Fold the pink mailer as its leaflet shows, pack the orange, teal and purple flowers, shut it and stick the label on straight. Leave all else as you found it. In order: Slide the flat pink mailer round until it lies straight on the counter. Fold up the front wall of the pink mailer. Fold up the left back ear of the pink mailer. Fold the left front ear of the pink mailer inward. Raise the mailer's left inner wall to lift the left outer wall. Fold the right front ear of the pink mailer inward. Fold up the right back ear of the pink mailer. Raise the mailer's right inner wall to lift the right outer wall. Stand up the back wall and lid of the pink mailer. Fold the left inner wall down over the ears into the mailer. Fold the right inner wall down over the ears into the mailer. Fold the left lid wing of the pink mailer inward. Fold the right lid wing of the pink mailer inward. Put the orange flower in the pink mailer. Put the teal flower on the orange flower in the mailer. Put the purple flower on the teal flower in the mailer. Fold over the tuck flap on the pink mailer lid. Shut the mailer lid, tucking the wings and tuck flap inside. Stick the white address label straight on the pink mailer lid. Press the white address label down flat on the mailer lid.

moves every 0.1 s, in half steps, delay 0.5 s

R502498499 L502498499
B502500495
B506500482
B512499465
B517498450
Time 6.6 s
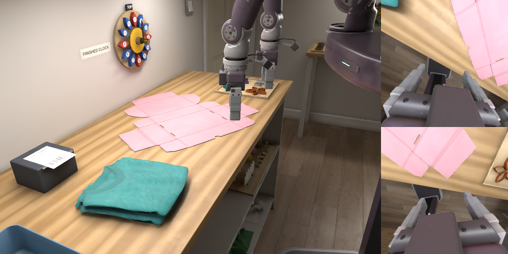C526 R570592533501600499510500600094e575464530 L529589464500600500509500600094e559472443

B521498440
B523498434
B523498433
B522498437
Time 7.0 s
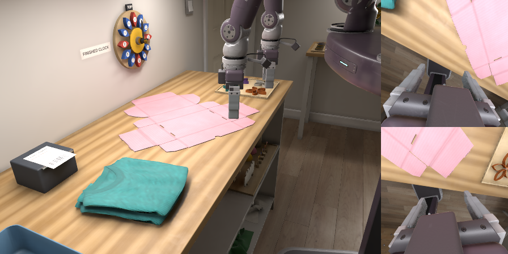C526 R571591535501600499513500599094e576464531 L528589468500600500513500599094e557472445

B518498448
B513498462
L503498495 B508499477
hold
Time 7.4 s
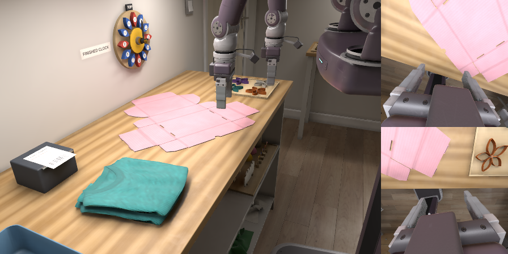C526 R578592548501600499531501595094e582464542 L523589489500600500531500595094e549472460

hold
hold
hold
hold
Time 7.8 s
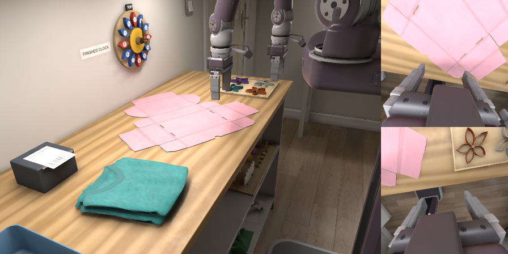C526 R586592556501600499545501590094e589464550 L523589506500600500544500590094e544472475

E501500
E517499
E545498
E579496
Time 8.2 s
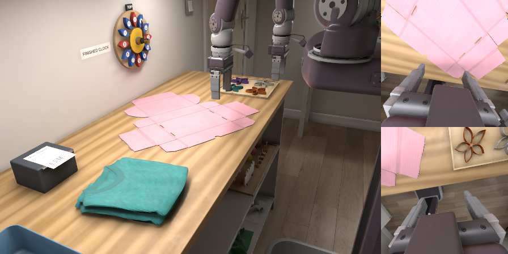C526 R586591556501600499545500589094e590464551 L523589506500600500544500590094e544472476

E603495
E610494
E596495
E564496
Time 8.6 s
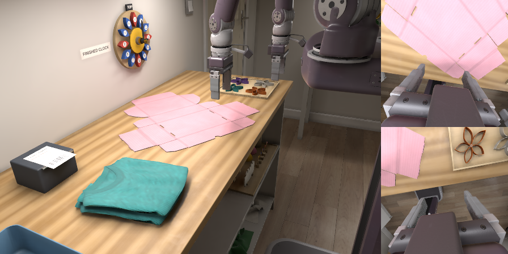C526 R586592556501600499545501589094e590464551 L523589506500600500544500590094e543472476

hold
hold
hold
hold
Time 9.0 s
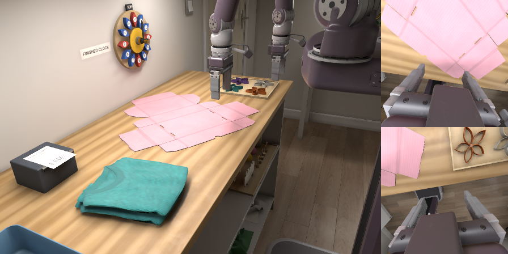C526 R586592556501600499545501589094e590464551 L523589506500600500544500590094e543472476

hold
hold
R456492484500478500500 L472494489500534500500
R409484470500454500500 L444490481500568500500
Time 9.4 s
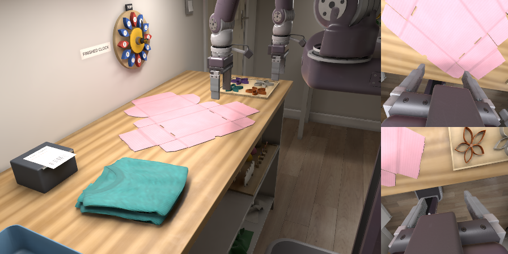C526 R586592556501600499545501589094e590464551 L523589506500600500544500590094e543472476

R390482464500446500500 L431490479500578500500
R388484465501444502500 L429492480500578500500
R391484466501444502500 L434490480500580500500
R391482466501444502500 L435488482500582500500
R393482465499446503500 L436490483500580500500
R389482467499444503500 L433488482501580502500
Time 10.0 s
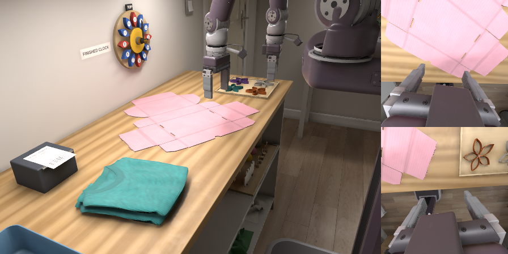C526 R577590554501600499530501595094e584463546 L517588505500600500565500576094e540472474

R389482467498444501500 L434490480501580502500
R399484468498448501500 L432490481500580500500
R436488479499468503500 L433490482500580500500
L433490482501582502500
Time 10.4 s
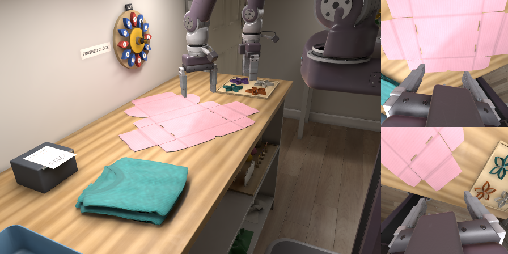C526 R553587547501600500489500599094e573463535 L502586501501600500597499526094e532474470

R499498498501498502500 L436488483501580502500
L441488485501574502500
L463494489501546502500
L488498495499516503500
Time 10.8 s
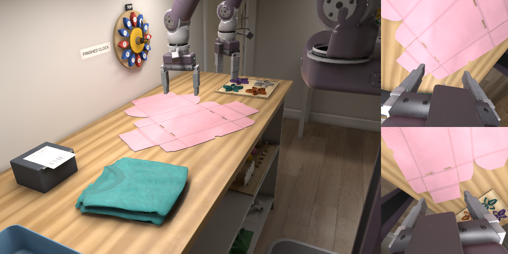C526 R530584540501600500451501587094e564467527 L487584497501600500594499467094e525478466

hold
R504498500
hold
hold
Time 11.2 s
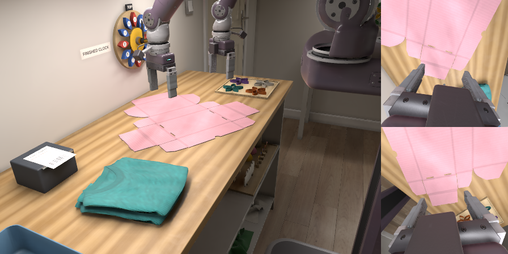C526 R527583539500600500446500584094e563467526 L472582493501600500559500420094e519484462

R502498499
L504498498
hold
R504498500 L504496498
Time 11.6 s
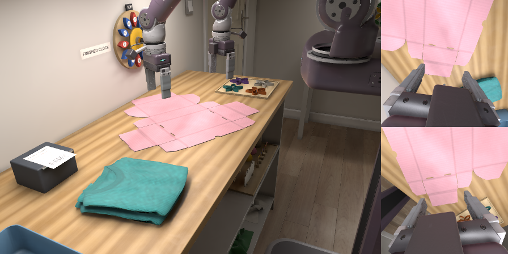C526 R527583539500600500446500584094e564467526 L470582493500600500554500416094e518484462

hold
R502498499
R501502497 L502502499
R502512499e500516500 L502512499e496518502
R502526499e501532502 L502526499e498532501
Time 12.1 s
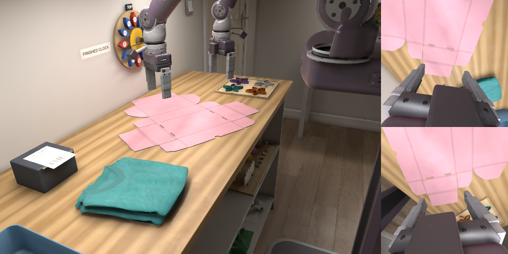C526 R527583539500600500446500584094e564467526 L471582493500600500554500416094e519484462

R502538499e501542502 L502540499e497546499
R502548499e496550502 L502548499e496552502
R502550499e495552503 L504550498e496554502
R502546499e496550502 L502546499e498550501
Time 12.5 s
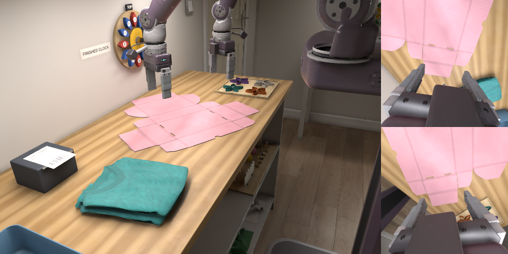C526 R527584539500600500446500584094e564467526 L471582493500600500554500416094e518484462

R502544499e498548501 L502544499e496548502
R502540499e498546501 L504542498e497546499
R502538499e498544501 L502538499e497546499
R502540499e499544503 L502538499e497546499
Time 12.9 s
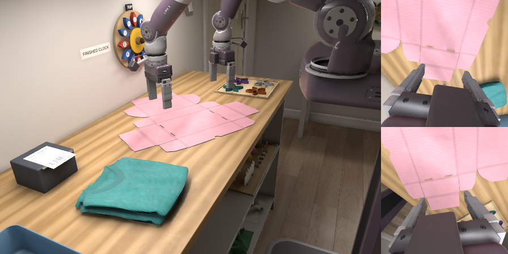C526 R527594539500600500446500584094e563475526 L471592493500600500554500416094e518492462

R502542499e498546501 L502540499e498548501
R502540499e501544502 L502538499e498546501
R502532499e503540501 L502532499e499542498
R502516499e504524500 L502518499e499528498
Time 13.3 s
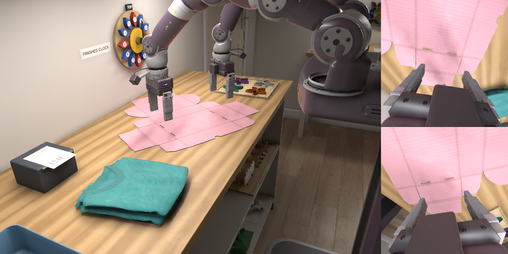C526 R527603539500600500446500584094e563486527 L471602493500600500554500416094e518502462

hold
R502500499
hold
hold
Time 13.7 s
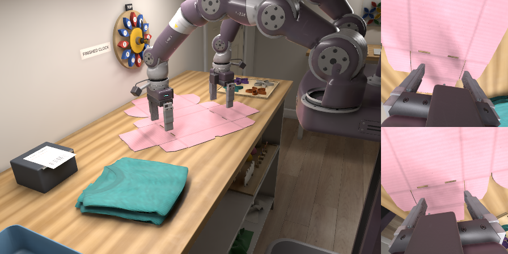C526 R527613539500600500446500584094e563495526 L471611493500600500554500416094e518512462

hold
R503516501 L501516497502500499500
R503530501 L501530497
R501532502 L499532498
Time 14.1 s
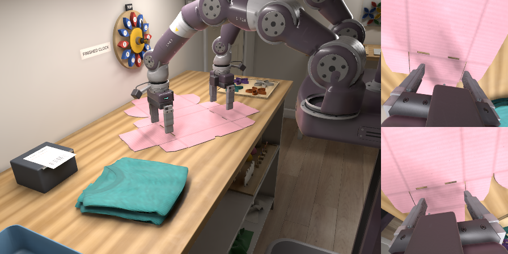C526 R527614539500600500446500584094e564498526 L471612493500600500554500416094e519515462

R502524499 L500524500
R502516499 L502518499
R502512499 L504510498500500500500
L504506498
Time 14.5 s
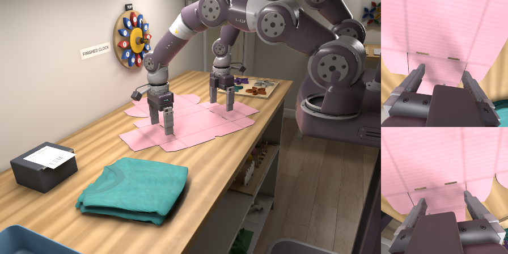C526 R527617539500600500446500584094e563499527 L471615492500600500554500416094e518516462

R502508499500500500500
hold
hold
R502506499
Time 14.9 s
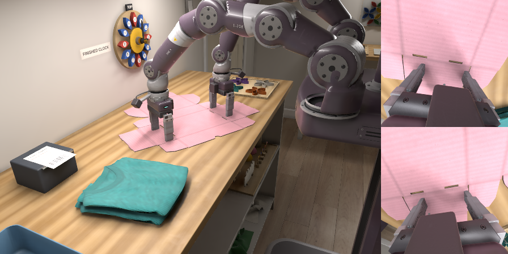C526 R527621540500600500446500584094e561503527 L470620493500600501554500416094e517520463

R503504501 L505506497499498498500
R505504502501494502500 L518506487499492498500
R508504503501486502500 L534506474499486498500
R510504506500478500500 L549506464499480498500
R506504508502474499500 L556506460499474498500
R502504508502474499500 L559506461499472498500
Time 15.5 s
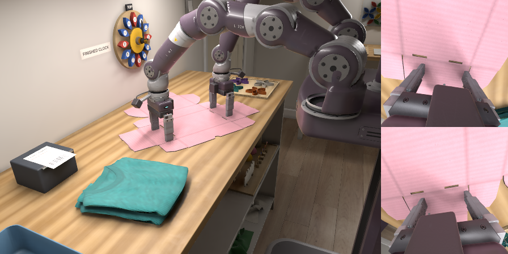C526 R527621539500600500446501584094e561503528 L470620493500600501554501416094e517520463

R498504510501472502500 L559506461499470498500
R496504509501470502500 L560506463499470498500
R493504508501470502500 L559506466499470498500
R490504507501472502500 L558506468499472498500
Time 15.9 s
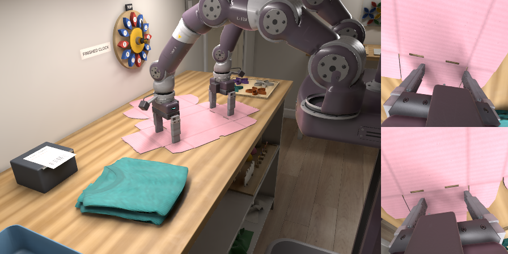C526 R528621540500600499437501578094e561503528 L477620488500600500563501422094e518515461

R491504505501474502500 L554506473499474498500
R491504505501476502500 L547506478499478498500
R493504504501482502500 L540504482499482498500
R495504503501490502500 L526504489
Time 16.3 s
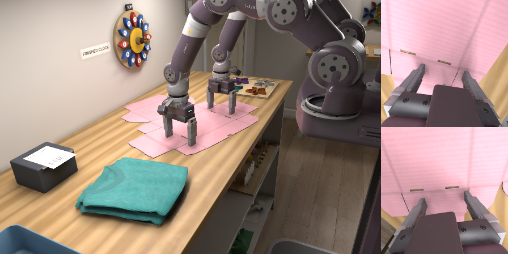C526 R527621542501600500422501563094e561504529 L488620480500600500578501437094e522507459

hold
hold
hold
R500506500 L504508498
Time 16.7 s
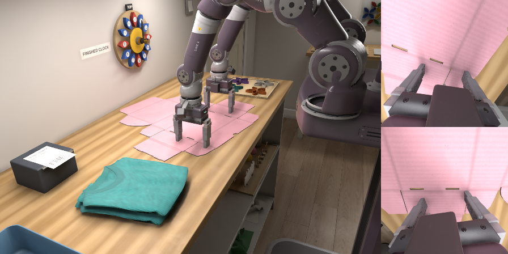C526 R525621543501600500412501548094e560505530 L498620475500600500588501452094e526502457

R500508500501498502500 L507510496499498498500
R499508498501490502500 L522512491499492498500
R499508498501484502500 L540512486499484498500
R497508499501478502500 L554512484499478498500
R496508500501476502500 L561512483499476498500
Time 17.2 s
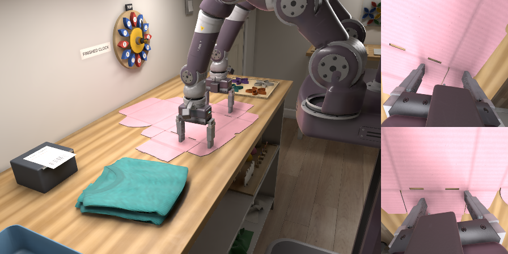C526 R525621543501600500411501546094e560505530 L499620475500600500589501455094e527501457

R493508499501476502500 L557512485499478498500
R493508499501480502500 L546512490499480498500
R496508500501488502500 L530512494
hold
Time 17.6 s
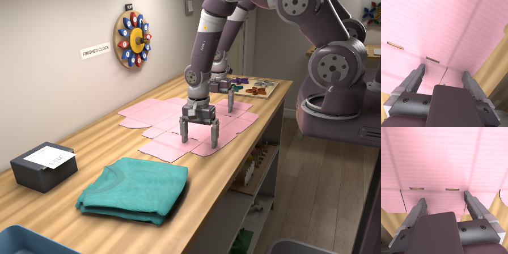C526 R524621543501600500408501539094e560505530 L504620473500600500592501461093e528500457

hold
R500508500
R500506500 L508508498
R500492500 L508492498
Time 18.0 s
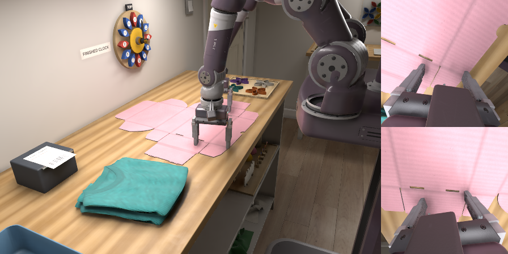C526 R523621543501600500403501525094e559506530 L513620471500600500597501475093e532498457

R496474496498500501497 L511474504
R476460470488508506500 L526458529501508502500
R452458441477514512496 L549456556503516505500
R439472428471518513500 L559472573503520505500
R437488424469520514497 L559490582502520504500
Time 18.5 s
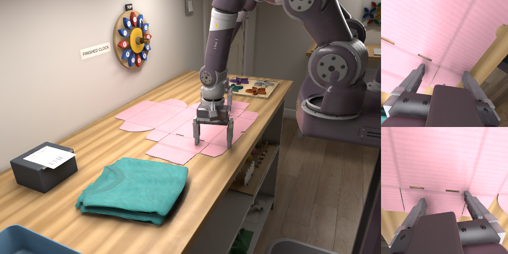C526 R523621543501600500403501524094e559506530 L514620471500600500597500476094e533497457

R439502428469520514500 L559498589502520504500
R450510436469518514496 L558500587504520504500
R465518453467520514500 L556504579504520504500
R479524468469520514500 L549512567504520504500
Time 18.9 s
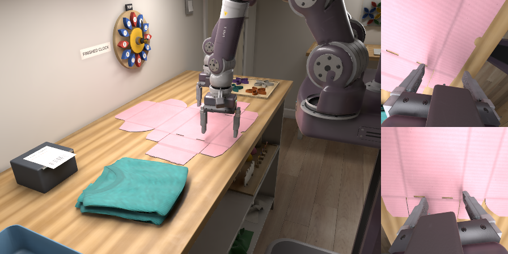C526 R515614535495599489405499531087e561502528 L521612479497600501595503469094e540491459

R492524484480512510500 L533526544
R497522495 L514538520
R499520498 L502534504
R501520497500500500500 L501522497
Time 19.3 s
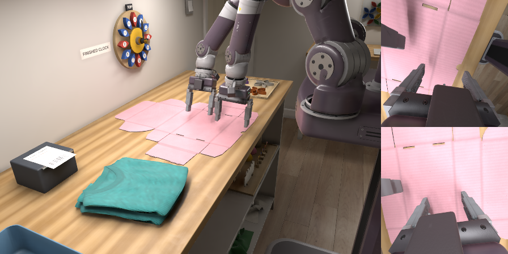C526 R503615521483593469411499545080e557507526 L533612498494600503589507455094e551492468

L501512497
R501520497
hold
hold
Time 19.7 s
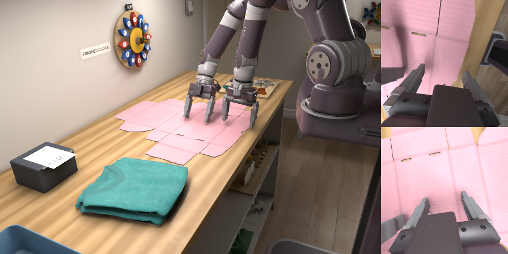C526 R502620518476588459414500551081e556513528 L538618506493600504586509449094e556497476

L495498503
L492496506
L490496507
L493498504
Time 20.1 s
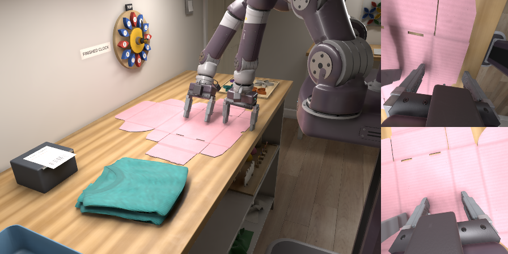C526 R502620518476588459414501551081e556514529 L539620505493600505586508449094e555499477

R503520496 L494502501
R504520496 L496504500
R506520495 L495502503
R508520494 L493500504
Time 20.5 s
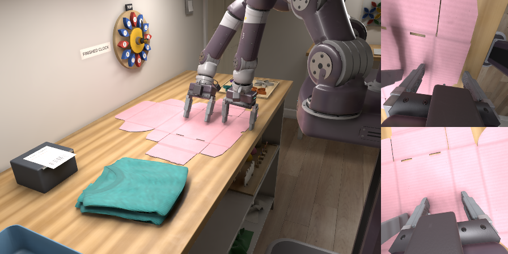C526 R502620518476588459414501551081e556514529 L538619506493600505586509449094e554499477

L491500505
L491500505
L491498505
hold
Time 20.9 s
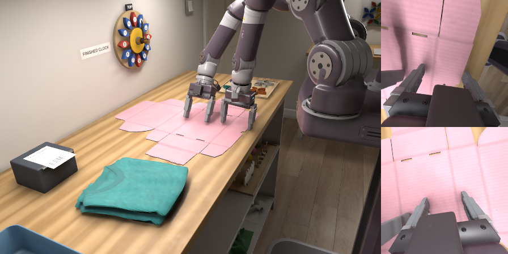C526 R502620518476588459414500551081e556514529 L537620506493600505586508449094e554500477

hold
hold
L493498504
L493496504
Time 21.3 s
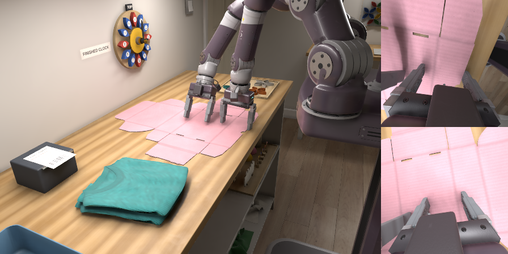C526 R502620518476588459414500551080e556514529 L537620507494600504586507450094e553500477

hold
L493492504
L493490504
L493488504
L491486505
L491482505
L489480505
L488480506
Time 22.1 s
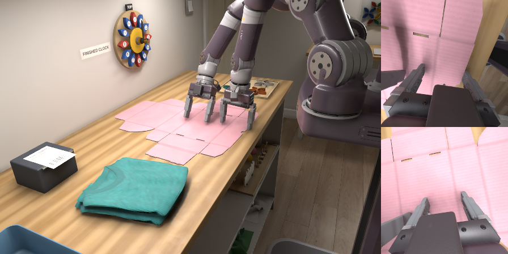C526 R502620518476588459414500551080e556514529 L537619507494600504586507450094e553500477

L486478507
L485476510
L483476511
L481476512
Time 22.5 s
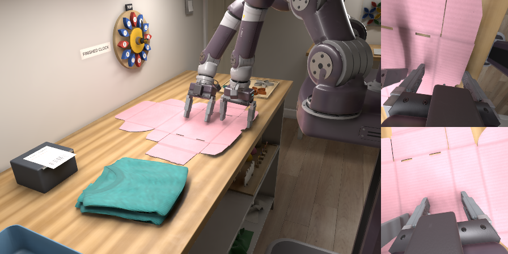C526 R502620518476588459414500551080e556514529 L536617507494600504586507450094e554498476

L479478513
L483486511
hold
hold
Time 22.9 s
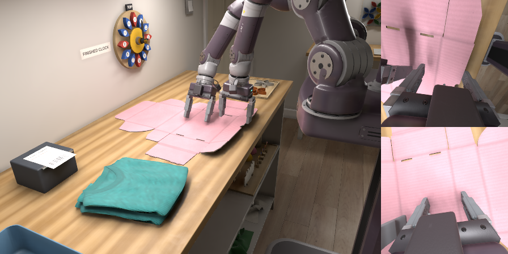C526 R502620518476588459414500551079e556514529 L536613507494600504586507450094e554495475

hold
L527510482
L547526469
L534538478
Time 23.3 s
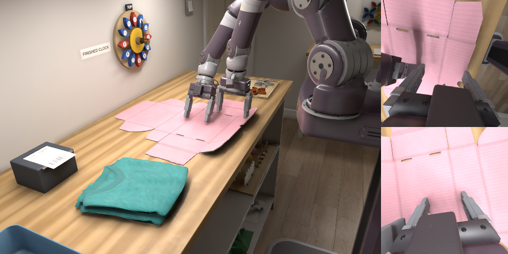C526 R502620518476588459414500551079e556514529 L533609509494600504586508449094e554493473

L510544493
L500538500
L500524500
L501512497
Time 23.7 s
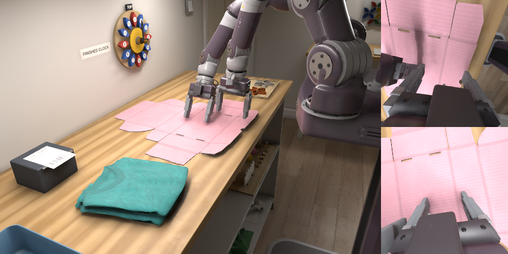C526 R502620518476588459414500551079e556513529 L535610508493600505586509449094e555493473

hold
hold
L483492471506500512496
L469482444513500525500
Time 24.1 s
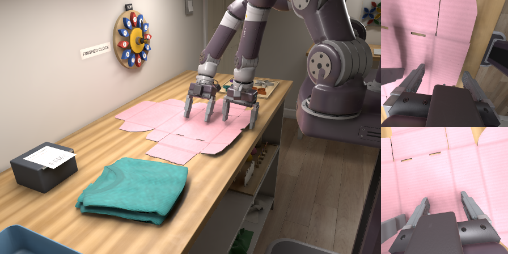C526 R502620518476588459414500551079e556513528 L539618506493600505586509449094e555498476

R508520494 L466476432518500527500
L466478437515500526500
L461488459510500520500
L461492484506500512495
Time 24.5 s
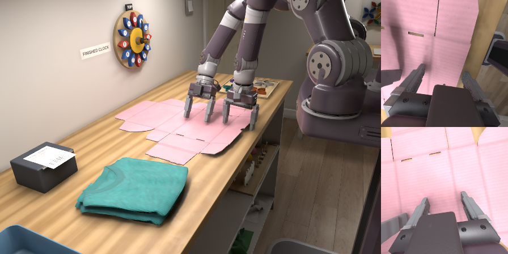C526 R502620518476588459414500551079e556514529 L539620505493600505586508449094e555499477

L470480495505500509500
Re498510496 L479466497505500509489e506482481
L476462497
L468462498500500504484
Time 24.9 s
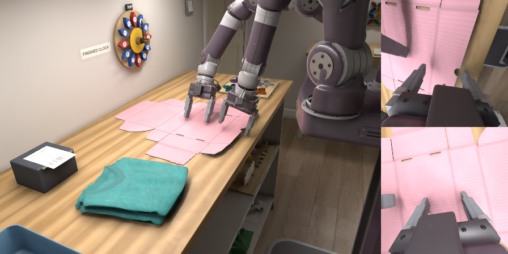C526 R502620518476588459414500551079e556514529 L532616493476596515583528451090e561499457

L462468499
L456476502501500502489
L449482506
L445492510498498501490
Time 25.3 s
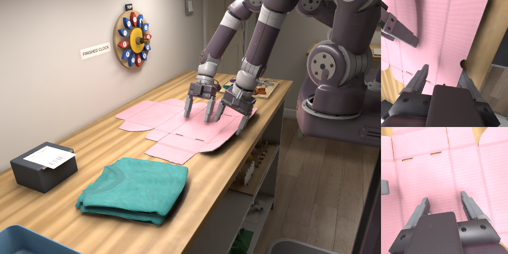C526 R502620518476588459414500552078e556514529 L526612490469593519580536452076e563498450

L442506518496498497500
L444520526496500496500
L456534524494500492500
L465538520492500488500
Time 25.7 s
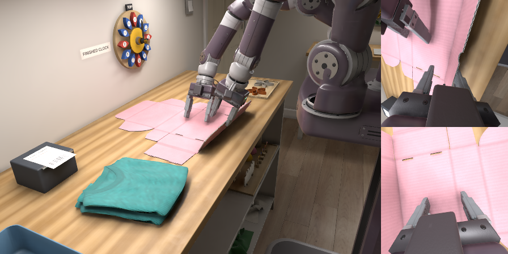C526 R502620518476588459414500552078e556514529 L519605490468593520580537452051e559493450

L473532514492500488500
L484518508495500494500
L490496503
L497458499500500500500
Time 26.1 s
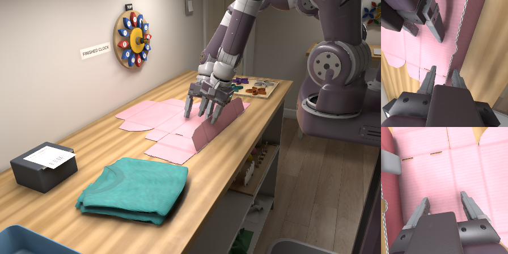C526 R502620518475588459414500552079e556513528 L508607493471594518581534452041e548492458

L509428482500500500500
L528424448498500496500
L542442418496500493503
L547466402495500491500
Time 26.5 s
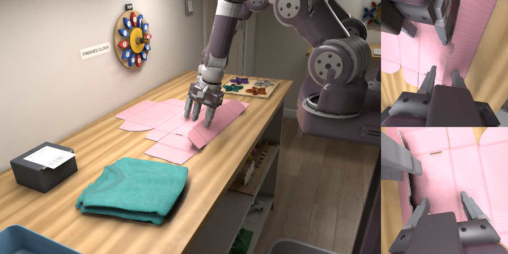C526 R502620518475588459414500552079e556514528 L505611495479597513583525450040e537493467

L549486397494500492503
L551498396494500492500e518478446
L547516402494500492500
L537540414494500492500
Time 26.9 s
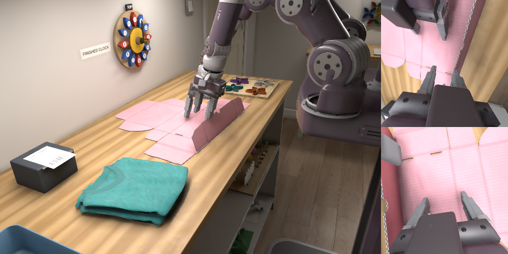C526 R502620518476588459414500552079e556513528 L507600490481597512584523450041e542483460

L526560435493500490504
L509572464493500490500
L498560487495500494500
L500530496
